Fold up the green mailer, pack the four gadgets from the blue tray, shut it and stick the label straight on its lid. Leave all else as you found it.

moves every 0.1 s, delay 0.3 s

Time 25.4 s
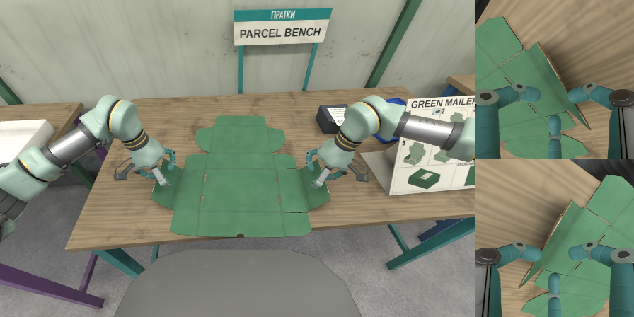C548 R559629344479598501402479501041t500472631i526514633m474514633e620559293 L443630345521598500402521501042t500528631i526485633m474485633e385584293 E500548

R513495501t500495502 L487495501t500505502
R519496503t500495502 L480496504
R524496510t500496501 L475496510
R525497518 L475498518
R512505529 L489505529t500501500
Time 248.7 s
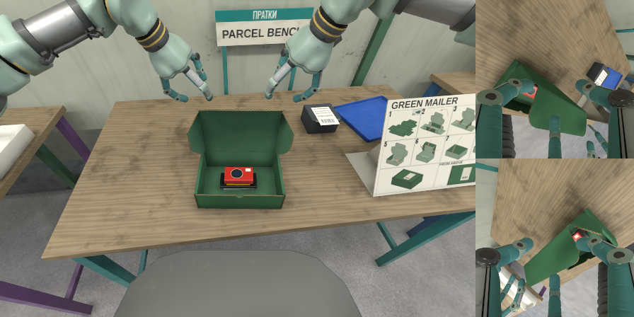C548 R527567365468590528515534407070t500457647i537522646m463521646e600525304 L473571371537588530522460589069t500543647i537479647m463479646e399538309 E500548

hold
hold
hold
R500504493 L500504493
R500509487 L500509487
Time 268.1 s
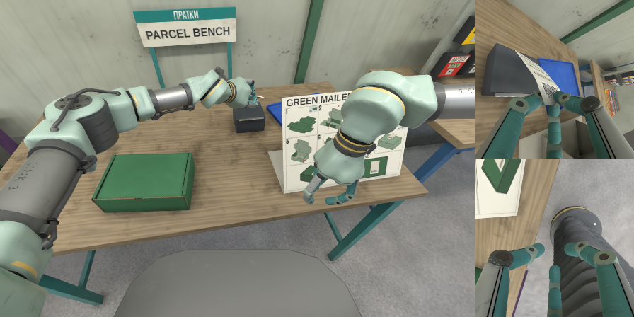C548 R546604312491599494500494400034t500474647i522512647m478513647e617534293 L512599409551550570529413540000t500506646i505494646m493495645e429560321 E500548

L499499497
hold
L499499497
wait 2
B500501501
B500506509
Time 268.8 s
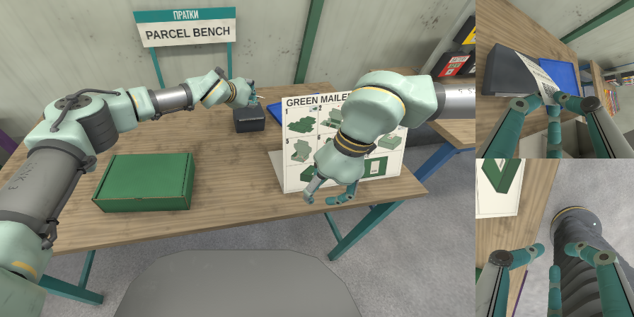C548 R546604312491599494500494400034t500474647i522512647m478513647e617534293 L512599409551550570529413540000t500506646i505494646m493495645e429560321 E500548

B499517525
B498530544
B496541559
B496548568
B495551571
B496549568
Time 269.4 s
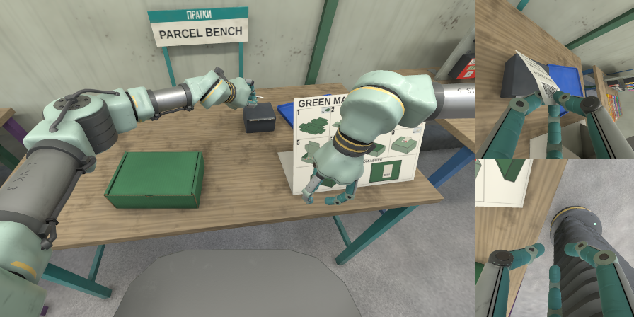C548 R545604312490599494500494400034t500474647i522512647m478513647e613534294 L510599409551550570530413540000t500506646i505494646m493495645e425560320 E500548

B496542560
B497531547
B498519529
hold
hold
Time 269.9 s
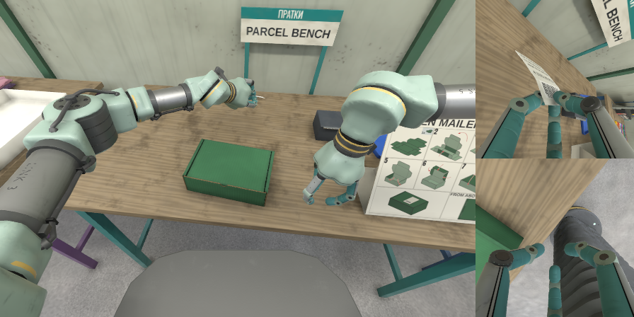C548 R547604312491599494500494400034t500474647i522512647m478513647e619534292 L512599408552549570529413540000t500506646i505494646m493495645e431560320 E500548

hold
hold
hold
hold
hold
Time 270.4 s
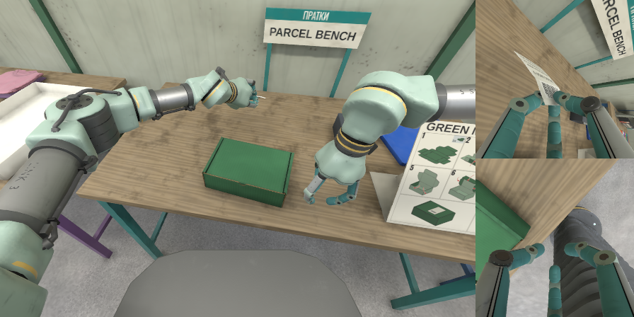C548 R546604312491599494500494400034t500474647i522512647m478513647e617534293 L512599409552550570530413540000t500506646i505494646m493495645e429560321 E500548

hold
hold
hold
hold
hold
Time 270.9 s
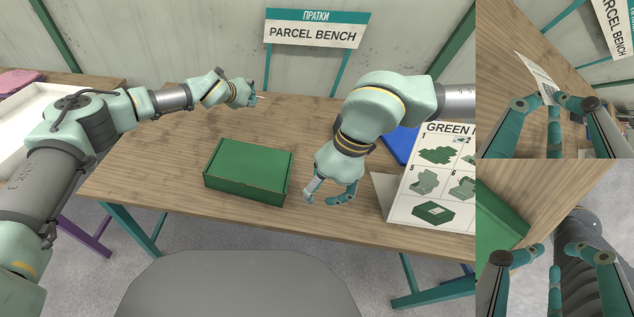C548 R546604312491599494500494400034t500474647i522512647m478513647e618534293 L512599409552550570529413540000t500506646i505494646m493495645e429560321 E500548

R495497522502504498500 L496498472496506497500
R491496545504509496500 L493497446492512494500
R488495566506513494500 L491496423489518491500e441495484
R485495573507514494500 L489496413488521490500e441494482
R485495576508515494500 L489497410488522489500e442496478
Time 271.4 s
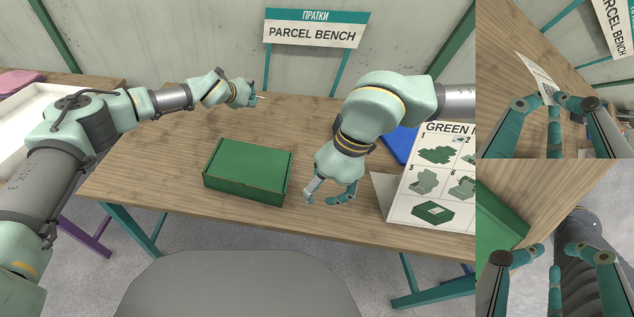C548 R546604313491599495500495400034t500474647i522512647m478513647e617534293 L512599408552550569529413540000t500506646i505494646m493495645e428560320 E500548

R486495576509515494500 L490497409488522488500e447499477
R487494576509515494500 L492497412489521487500e452504476
R488495573509514495500 L493498420491519487500e461508478
R491495553507510497500 L495498441493513490500
R495497531505506498500
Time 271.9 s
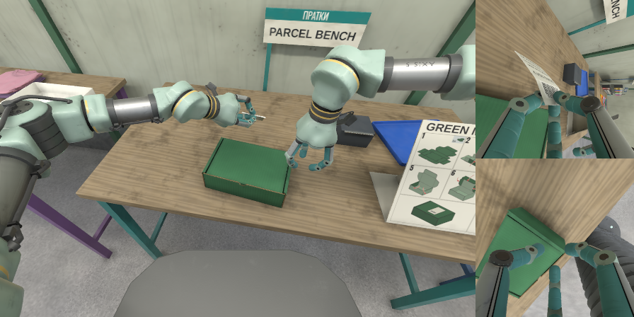C548 R542603340498600503482503402034t500474647i522512647m478513647e604532304 L509598377573550546529416545000t500506646i505494646m493495645e407559314 E500548

hold
hold
L502499496500501500500
L501499497
hold
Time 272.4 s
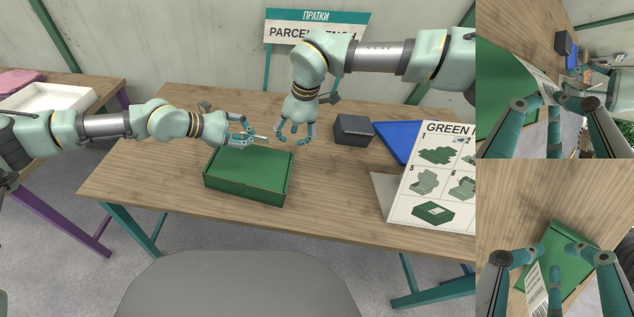C548 R539602360504599511470512405034t500474647i522512647m478513647e592531311 L508598356585544529527416548000t500506646i505494646m493495645e396561307 E500548

hold
hold
hold
hold
L502499498
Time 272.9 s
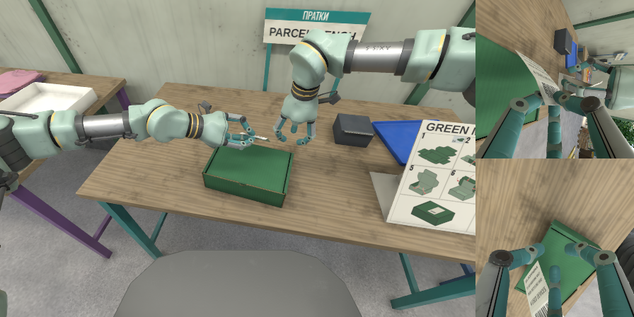C548 R539602360504599512470513406034t500474647i522512647m478513647e592531311 L508598356585544529527416548000t500506646i505494646m493495645e395561307 E500548

hold
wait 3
L500510497500497501500
L500520496500495501500
L500526496500494501500
L500525496
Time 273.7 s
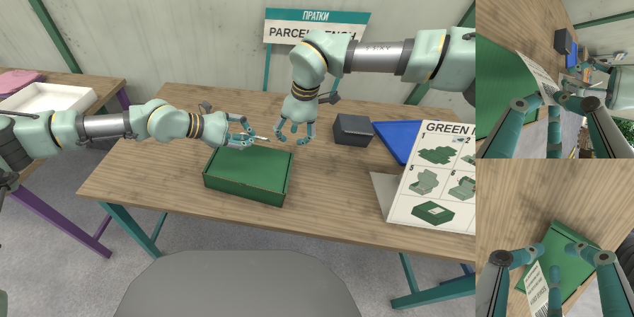C548 R539602360504599512470513406034t500474647i522512647m478513647e592531311 L508598356585544528527417548000t500506646i505494646m493495645e396561307 E500548

L499520494
R498500500 L498516491
R488504504 L497513487501499500500
R475510510 L496512485
R465515514 L496512484
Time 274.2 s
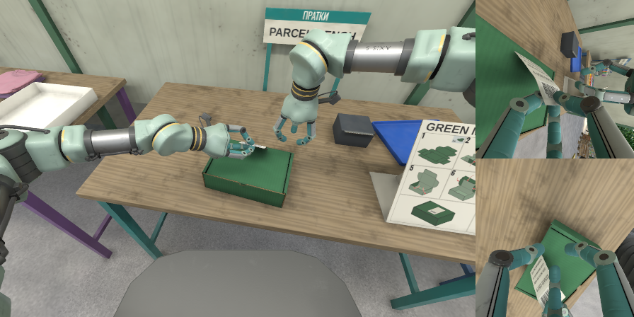C548 R539602360504599512470513406034t500474647i522512647m478513647e592531311 L507607355583545533526417549000t500506646i505494646m493495645e396568306 E500548

R460517516 L496513485
R459518517 L496513485
R461517516 L497513486e496510494
R471512511 L498509489e497506496
hold
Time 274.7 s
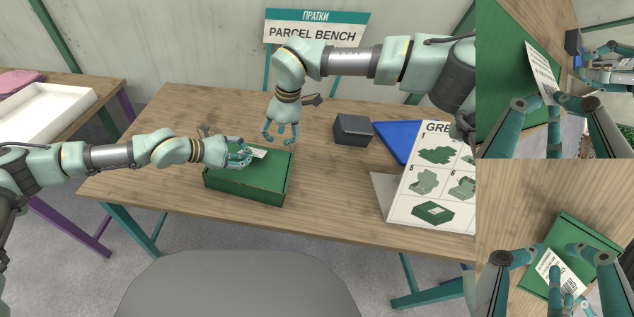C548 R529607365504599512470512406034t500474647i522512647m478513647e584534315 L506612350583545534525417549000t500506646i505494646m493495645e394575303 E500548

hold
hold
R500499499
hold
R500499499
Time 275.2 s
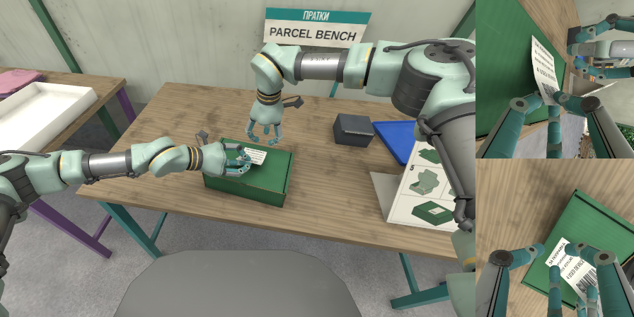C548 R520610368504599512470512406034t500474647i522512647m478513647e573538319 L505615347583545534525416549000t500506646i505494646m493495645e392578301 E500548

hold
hold
hold
L501499499
hold
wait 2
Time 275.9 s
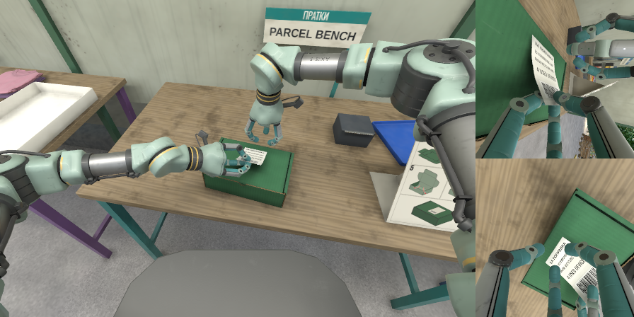C548 R520611368504599512470513406034t500474647i522512647m478513647e573538319 L505615347583545534525417549000t500506646i505494646m493495645e392578301 E500548

R494507500
R487515501501500500500
R483522502
R483523502
R488521501501500499500 L501499500
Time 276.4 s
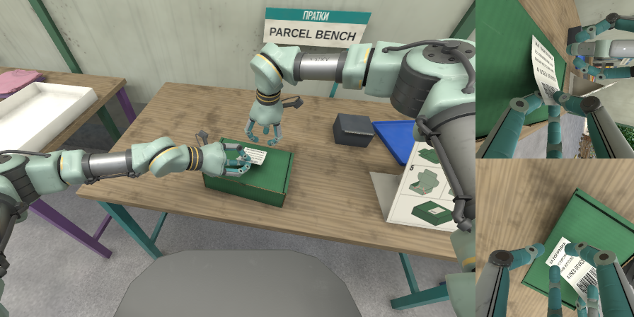C548 R520611369504599512470513406034t500474647i522512647m478513647e573538319 L505616348583545534525417549000t500506646i505494646m493495645e392578301 E500548

R494518500 L502499501
R498515499501500500500 L502499502
R500512499 L502499502
R501510499 L502499502
R501508499 L502499502
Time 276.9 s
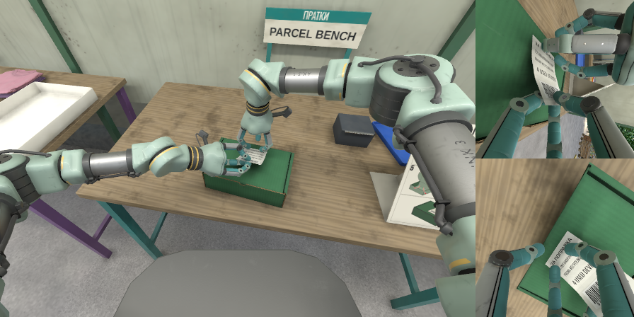C548 R514620370505599513470514406034t500474647i522512647m478513647e567544321 L505616348583545534525417549000t500506646i505494646m493495645e393578301 E500548

hold
hold
Ri500501500 L501500500
hold
Rm499501501
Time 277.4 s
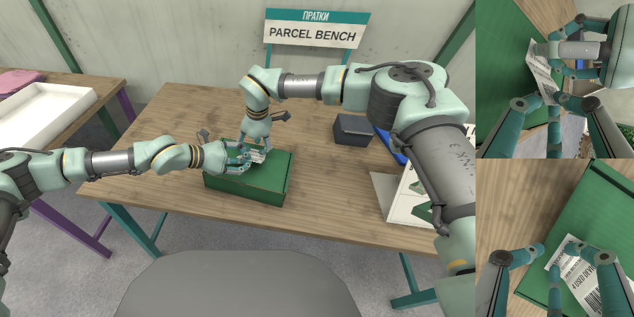C548 R514622370504599513470514406034t500474647i522512646m479512646e567546321 L506616349583545534525416549000t500506646i505494646m493495646e393577302 E500548

Ri500502501
Rm498501501
hold
Lt500504499i499500500m501500500
Rm498502501 Li499500500
Ri500503501 Lt500505500i499500500
Lt500505499i499500499m501500499
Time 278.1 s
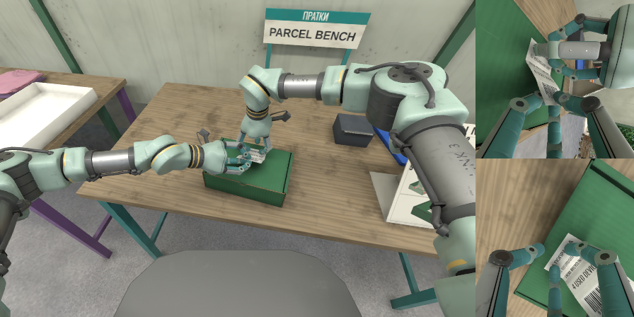C548 R514623370504599513470514406034t500474647i522512646m479512646e567546321 L506616350583545534525416549000t500506646i505494646m493495646e393577302 E500548

Lt500505499
Ri500502502 Lt500505499
Rm498501502 Lt500508501m501500500
Rm497501502 Lt500509502
Lt500510502
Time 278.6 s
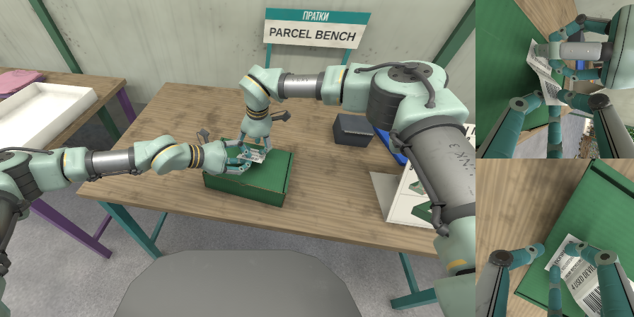C548 R514623370504599513470514406034t500474647i522513646m478513646e566546321 L506616350583545534525416549004t500513645i506493646m493495646e393577302 E500548

Ri501503501 Lt500509502
Lt500506501
hold
hold
hold
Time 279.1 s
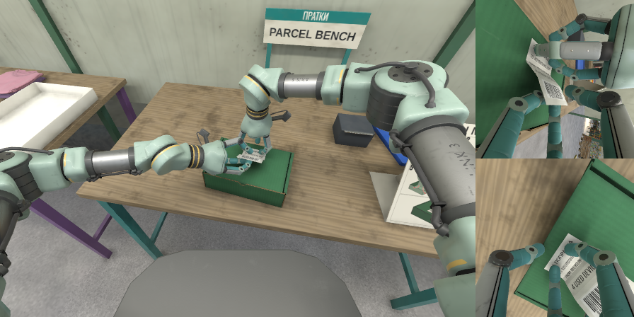C548 R514622370504599513470514406034t500474647i522512647m478513647e566546321 L506616350583545534525416549014t500527647i506493646m493496646e393577302 E500548

L499499493
L497499486
Ri501503501 L496499480
L494498478i497501499
L493498477
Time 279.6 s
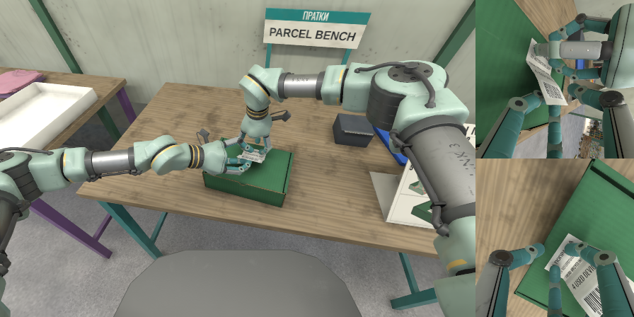C548 R514622370504599513470514406034t500474647i522513647m478513647e566546321 L505616349583545534525416549016t500530647i506493646m493495646e393577302 E500548

Rm496501501 L493499478
Ri502502501 L494499478
L490497480
L477494484e478488485
L462489488
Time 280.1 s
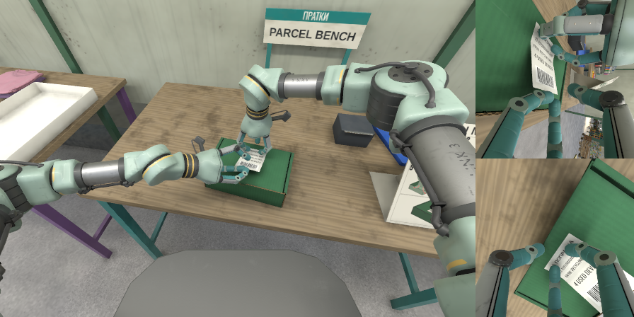C548 R514622370504599513470514406034t500474647i521513647m478513647e567546321 L503616342583545534525417549016t500530647i506493647m492495646e389581298 E500548

Ri503502502 L449485490
L444483491
L448483492
Rm496502502 L454485493e473450478
Ri504502502 L461487494e478453481
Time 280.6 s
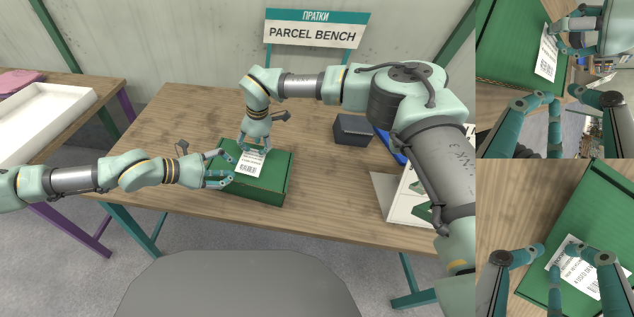C548 R514622370504599513470514406034t500474647i521513646m478513646e566546321 L491613336583545534525416549016t500530647i506493647m492495646e380577291 E500548

L471490496e486463487
L483494497e492479492
Le497491497
hold
hold
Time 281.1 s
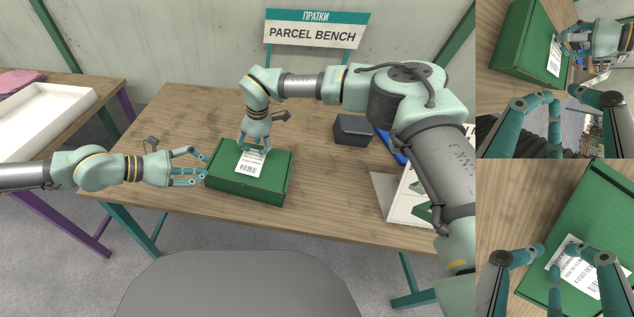C548 R514622370504599513470514406034t500474647i521513646m478512646e567546322 L474608334583545534525416549016t500530647i506493647m492495646e369560281 E500548

Ri504502502 L502499499
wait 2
R501499499i505502502m495502502 L495492496t500495500i504499500m496497500
R501495499 L489485493t500499499i519492500m483490500
R501490499 L482479491t500509500i525488500m476486501
R501486497500500500500i504501501 L481476489t500516500i526487500m475486501
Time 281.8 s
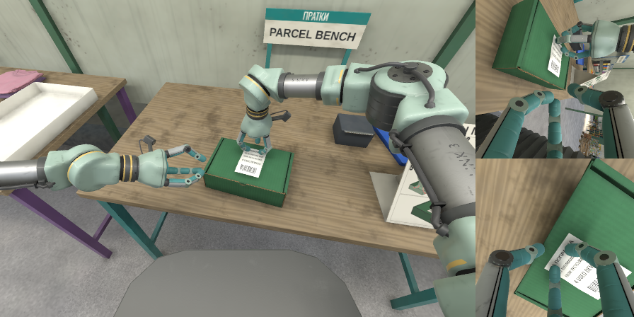C548 R514622370504599513470514406034t500474647i521513647m478513646e567546321 L473608334583545534525416549016t500530647i506493647m492495646e368558280 E500548

R499487490497500501500i500499500m500500499 L480475488
R496492483493500502500i497498499m503499499 L481475488
R494497478489500504500m504499499 L486482491
R494501478489500504500i497499499m503499499 L493489494
R495506483491500503500
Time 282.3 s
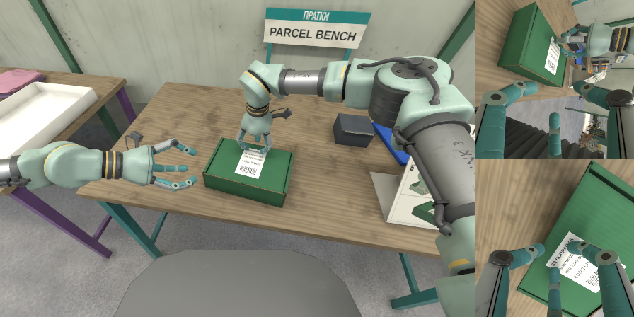C548 R514620369504599513470513406040t500474647i526514648m474514648e567544321 L467601331583545534525416549063t500541647i534480647m466480647e363555271 E500548

R498511489
R500512495
R501511497
R501508498
R501507499
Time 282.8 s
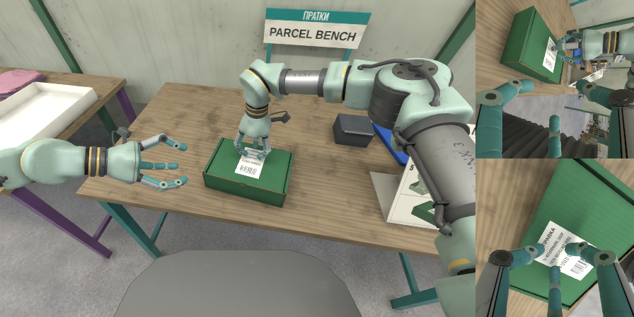C548 R512621363501600501469501405035t500474647i522513647m478513647e567546321 L463597329583545534525416549070t500543647i537479647m463478647e361555266 E500548

hold
R501505498
R500501497
R500496494
R498495488
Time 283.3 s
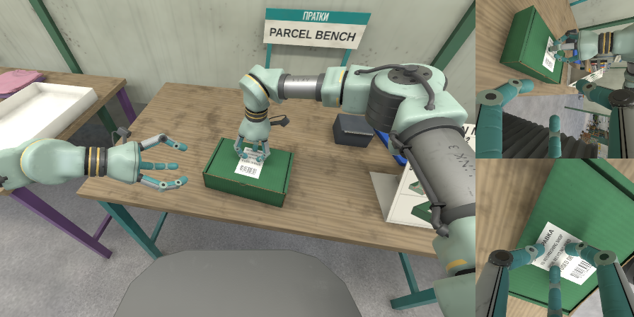C548 R512623363500600501469501405035t500475646i522513647m478513647e567547322 L463597330583545534525416549070t500543647i537479647m463478647e361555267 E500548

R496495483
R496498484
R498502489 L502498497500500500500
R500506495 L502498498
R501507497
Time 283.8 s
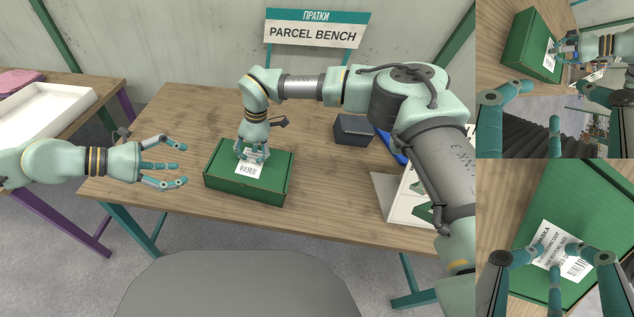C548 R511623360501600500469500405035t500474647i522513647m478513647e568546321 L463597329583545534525417549070t500543647i537479647m463478647e361555266 E500548

R501500497
R500495494
R498494488
R496495484
R497498485
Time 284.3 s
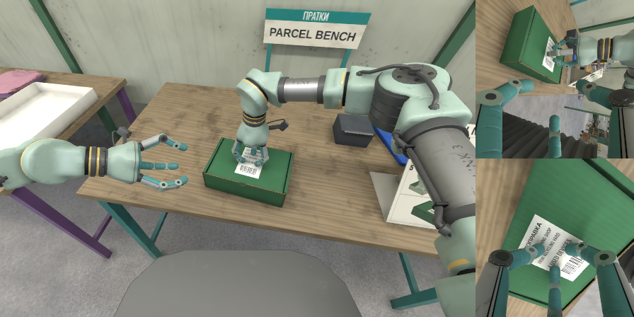C548 R510623358500600501469501405034t500475646i522513647m478513647e568547321 L463597329583545534525417549070t500543647i537479647m463478647e361555267 E500548

R498503489
R500506495
R500507497
R500500498
R499495495
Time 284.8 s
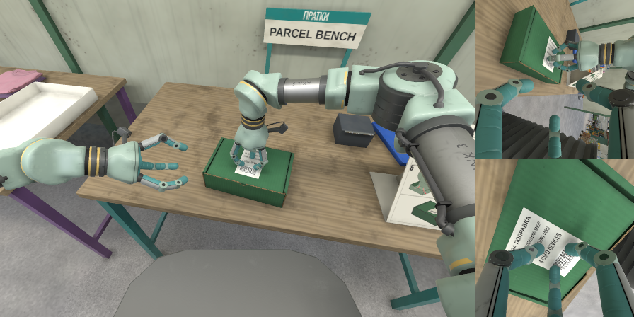C548 R509622353500600500469500405035t500474647i522513647m478513647e569546321 L463597329583545534525417549070t500543647i537479647m463478647e361555266 E500548

R498494489
R496494484
R497498485
R498502489
R500506495
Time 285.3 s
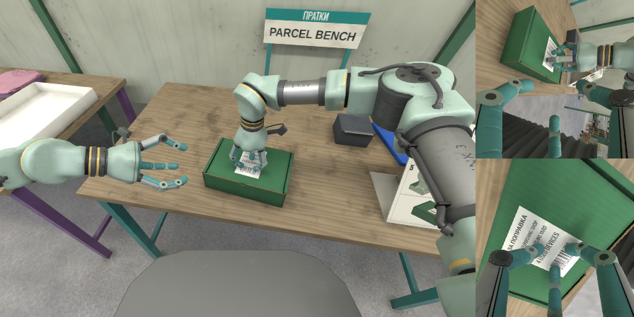C548 R509623352501600500469500405035t500474647i522513647m478513647e569546321 L463597329583545534525417549070t500543647i537479647m463478647e361555266 E500548

R501508498
R501506499
R501504499
R501499498
R501493498
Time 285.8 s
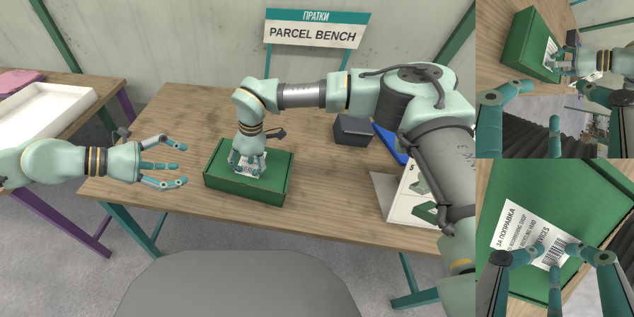C548 R508623349500600500469500405034t500475646i522513647m478513647e570546321 L463597329583545534525417549070t500543647i537479647m463478647e361555267 E500548

R501482498
R502471498
R506462497
R514460494
R529464489
